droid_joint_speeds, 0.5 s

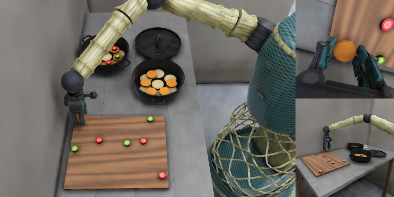R joints 115 30 45 72 -60 -68 52, 927 -279 882, 4 -2 -100, 39 92 -1, 51. Torso joints 539. Base. Camera 993 575 1993, -26 -57 -78, -91 42 0

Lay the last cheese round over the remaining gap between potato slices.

[0.25, 0.22, -0.11, 0.50, -0.10, 0.06, 0.38, 0.55, 0.000, 0.000, 0.000, 0.000]
